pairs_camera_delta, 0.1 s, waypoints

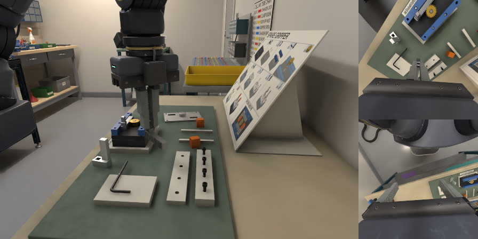R -373 -123 180, 1 93 36, 31 -34 89, 110. L -57 2 438, 1 93 36, 84 -20 51, 7. Base. Camera 266, -1 -93 -36

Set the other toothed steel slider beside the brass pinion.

R: position x=+0 y=+0 z=+0 rotation rx=-0.1 ry=+0.0 rz=-0.1 | L: position x=-23 y=-37 z=+98 rotation rx=+0.6 ry=+25.3 rz=+9.5 grip=-7 | base forward=+0 left=+0 turn_left=+0.0
